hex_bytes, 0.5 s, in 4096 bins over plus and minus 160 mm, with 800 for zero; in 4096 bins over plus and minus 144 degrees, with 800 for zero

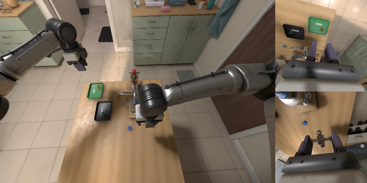R 41 444 152, 0 100 0, 100 0 6, 57. L -280 380 409, 0 100 0, -7 0 100, 26. Base. Camera 588, 0 83 56, 100 0 0

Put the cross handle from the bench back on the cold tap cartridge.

CC460A688800800800802800800800800800800B7E800800800
